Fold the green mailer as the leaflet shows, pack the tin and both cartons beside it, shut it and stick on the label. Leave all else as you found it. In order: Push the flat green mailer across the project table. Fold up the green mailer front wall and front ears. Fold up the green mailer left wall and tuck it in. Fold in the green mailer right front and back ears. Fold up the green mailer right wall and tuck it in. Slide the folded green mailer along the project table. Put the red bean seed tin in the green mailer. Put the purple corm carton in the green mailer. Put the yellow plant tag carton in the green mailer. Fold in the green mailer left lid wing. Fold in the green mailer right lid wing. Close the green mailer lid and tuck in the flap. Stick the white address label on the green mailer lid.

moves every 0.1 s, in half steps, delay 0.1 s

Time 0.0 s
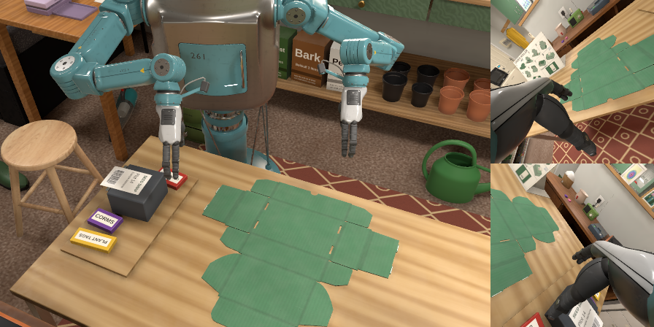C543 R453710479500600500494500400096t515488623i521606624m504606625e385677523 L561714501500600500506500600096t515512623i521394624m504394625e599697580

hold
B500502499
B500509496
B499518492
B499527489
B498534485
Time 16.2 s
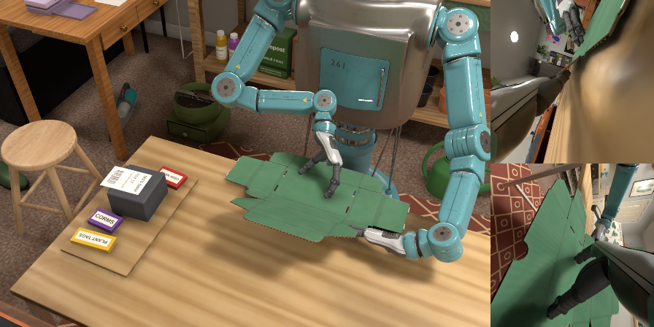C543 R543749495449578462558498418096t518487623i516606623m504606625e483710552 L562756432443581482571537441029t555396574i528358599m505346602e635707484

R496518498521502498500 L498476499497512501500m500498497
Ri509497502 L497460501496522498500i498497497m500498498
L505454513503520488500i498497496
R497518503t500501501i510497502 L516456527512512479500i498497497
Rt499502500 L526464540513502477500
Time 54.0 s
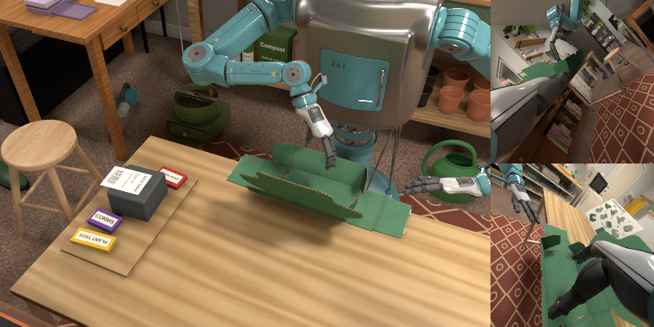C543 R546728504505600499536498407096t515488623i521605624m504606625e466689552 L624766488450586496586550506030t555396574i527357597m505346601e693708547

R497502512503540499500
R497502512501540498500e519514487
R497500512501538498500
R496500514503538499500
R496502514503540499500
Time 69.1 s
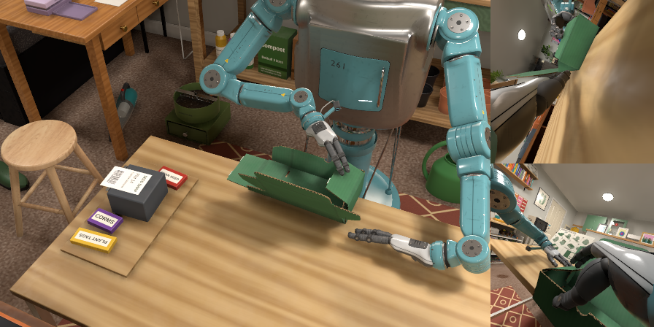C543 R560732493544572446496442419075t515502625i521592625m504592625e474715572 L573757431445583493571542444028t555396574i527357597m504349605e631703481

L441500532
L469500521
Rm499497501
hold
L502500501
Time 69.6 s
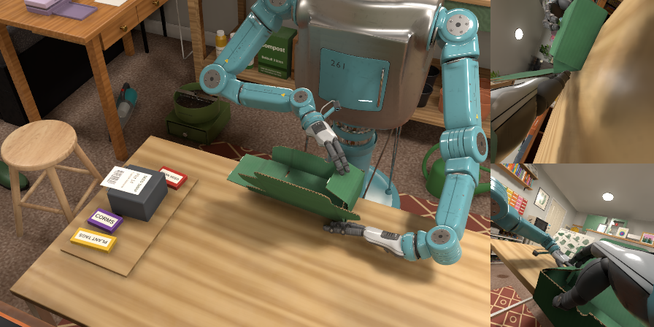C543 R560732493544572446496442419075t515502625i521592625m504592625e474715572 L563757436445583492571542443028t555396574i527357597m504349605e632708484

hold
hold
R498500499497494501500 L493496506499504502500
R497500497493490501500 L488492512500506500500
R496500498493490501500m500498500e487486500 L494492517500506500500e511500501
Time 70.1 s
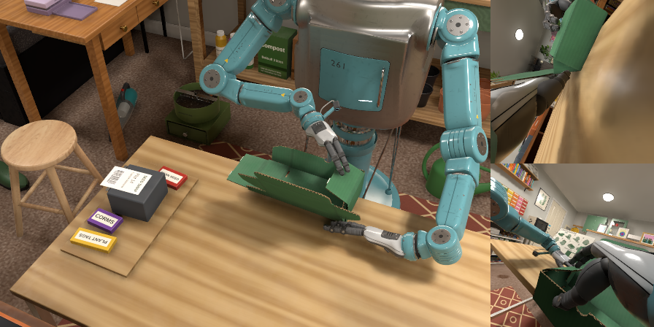C543 R560732493545571446499440420075t516501624i521592625m504591626e473714572 L561756437445583493570542442028t555396574i527357597m504349605e631708484

R497500501496492500500 L505496522500506500500m500497496e522506506
R499500502497492501500 L510500522500508500500e519508506
R499500502499492502500 L508500521502510501500
R498502499500494500500m500499500 L505500518500512500500i501499499
R498500499498494499500t498502500 L503500517500512500500
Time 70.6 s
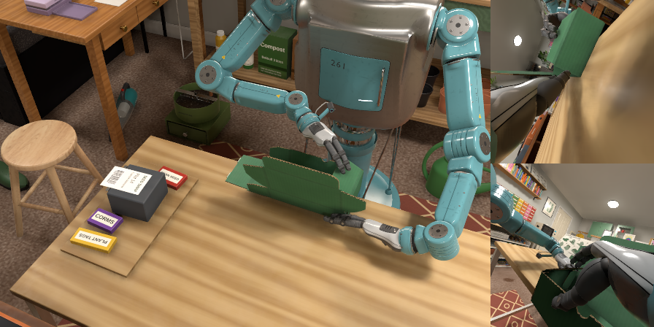C543 R560732493549570448505438422076t516500624i521592625m504591625e470711572 L563756442444583498565542437028t555396574i525357598m504349605e635709485

R498500499497494501500 L498500519
R498500499497496501500t498503500 L495500520i502499499
R501500498498496499500 L494500517
L494500513
Rt499503500
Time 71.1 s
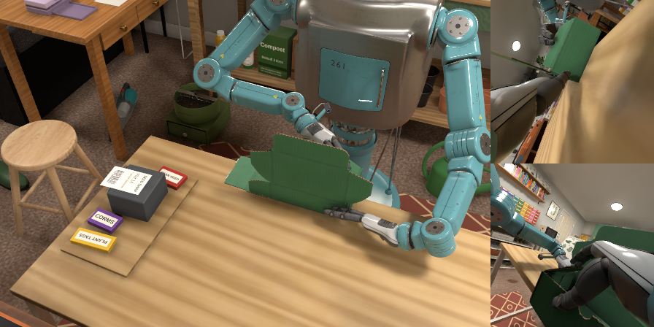C543 R559732493551569449508437423076t515501624i521592625m504591625e470711573 L562756447445583500564542435029t555396574i526356597m504349605e637711487

R500500500m499500500
R500500500499500502500 Li502499499
hold
Rt499503500m500499500
Li503498498
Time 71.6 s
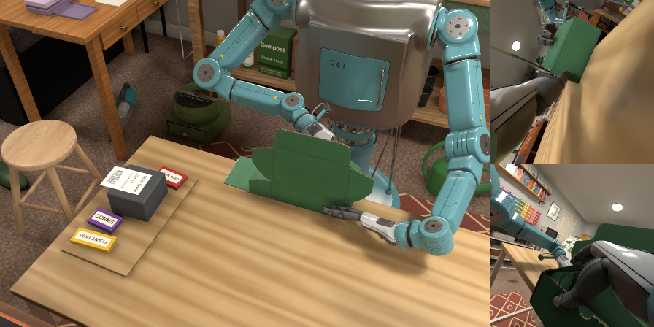C543 R559732493550569448509436423076t515501624i521592625m504592625e470711573 L562756447445583500564542435029t555396574i526356597m504349605e637711487

R496500498505504498500 Li503499498
R487502499514512498500t499504501 L501500503499498502500i503500499
R486504498521516498500m500499500 Li502499498
R491506496521516498500 Li502498497
R494504493521514498500t499502500 L500500500
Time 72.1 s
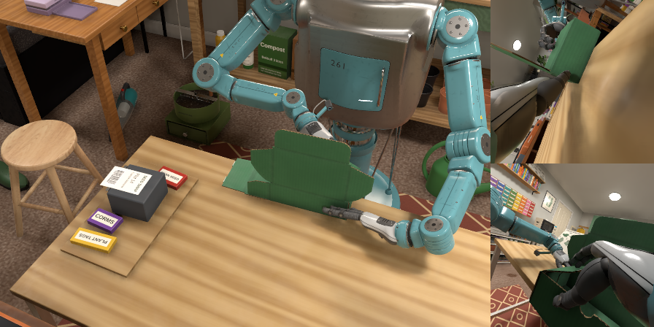C543 R557732493546575453499447415074t515503625i521592625m505592625e470710571 L562756447444583499564543436028t555396574i527358599m504349605e638712488

R494504493519514498500 L499500502498500499500
R494504493521514498500 L501500503498498499500
R494506493523516497500t500501500 L501500503500498500500i502497495
R494508493525514498500e507492470 L501500503i503497494
R496510494526510496500e505486469 Li503497494
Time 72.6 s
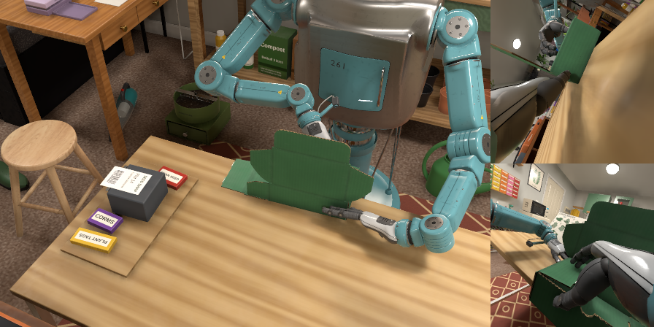C543 R556734492543582462488464408074t514502625i521592625m505592625e472709565 L562756448444583498565542437028t555396574i526358599m504349605e639713489

R496510494526508496500e504484473 Li503496493
R498510495525506498500t500501500m499500500e504486473 Li503496492
R498510495523504497500 Li503495491
R499512493523500497500t501501500 Li502495490
R501512494521498497500m499500501 Li502494490
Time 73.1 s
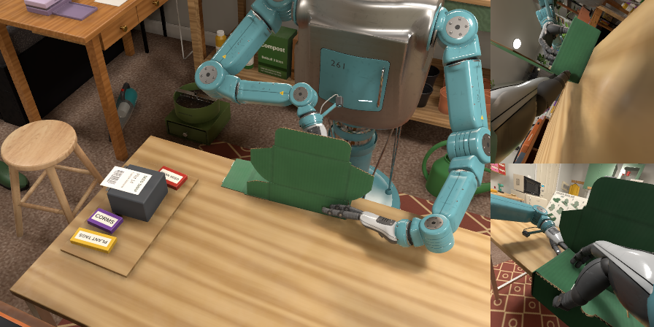C543 R555737491544588481483487402076t515501624i521592625m504592625e472705558 L562756448444583498565542437029t555396574i527355592m504349605e639713489

R501512494521498497500 Li502497495
R500510496517498497500m499500501 Li502499498
Li502500500
Rt499503500 Li502499500
Li502499501
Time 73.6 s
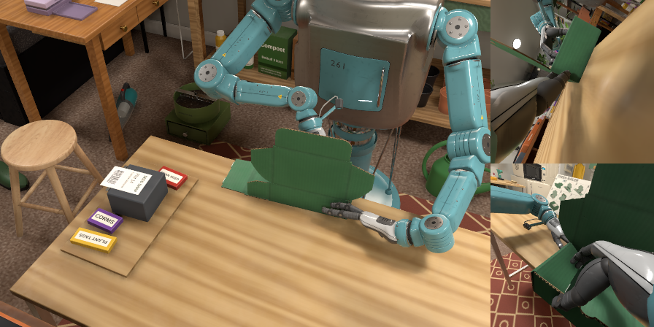C543 R555738491546588489484496401076t516501624i521592625m503592626e472703555 L562756448444583498565542437030t555396574i527354591m504349605e639713489

Rm500499499 Li502500501
R500504500503500499500 Li502500501
R499508502505506498500t498504500m500500499 Li502501501
R499512502508510497500 Li502501502
R502514501511506496500m501501500
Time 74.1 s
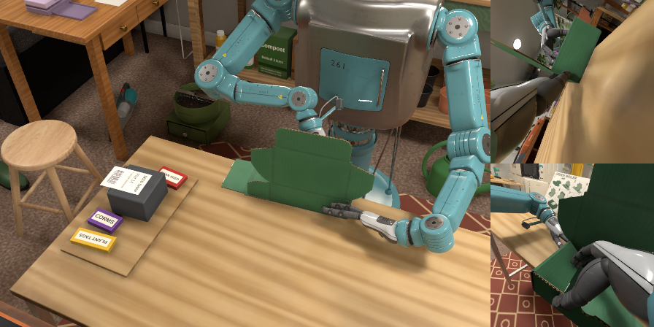C543 R555739491546588490480499402075t515502624i521592625m503591625e473703556 L562756448444583498565543437030t555396574i527354593m504349605e639713489

R503512499512496497500t499503501 Li502501502
R506512501517490497500 Li502500500
R509514504522488495500i500499501e498478479 Li502500501
R512516503522484495500 Li502501501
R510514502520484496500t499501500 Li501502502
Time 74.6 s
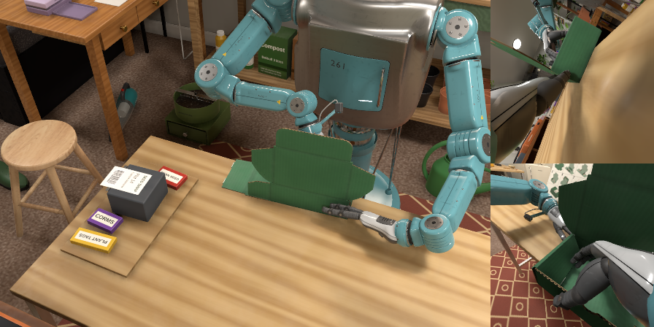C543 R557742493549587508488516402074t515503625i521593626m504592625e473700552 L562756448444583498565542437029t555396574i528355595m504349605e639713489

R506508501512488497500i501498500 Lt498499501
Rt500502500i501500500m500499500
Rt501506500i500498500m500497500 Lt499500501
Rt501507500i500497500 Lt501500500i500500501
Rm500497500
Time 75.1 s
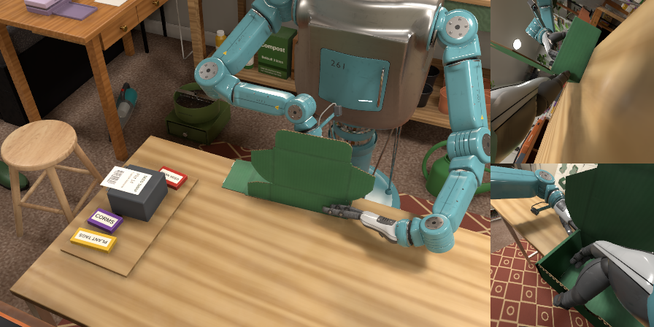C543 R557743493550585515493521403070t516505625i521591626m504590625e473699550 L562756448444583498565542437028t555396575i528357597m504349605e639713489

Rt500503500
Rt500501500i501500500 Li500499498
Rt499500500i500501500 Lt501500500i500499499
R500502500502494501500t499499500i500502500m500501500 Lt500500501i501498497
R501504503505486504500 Lt501500500i501499498
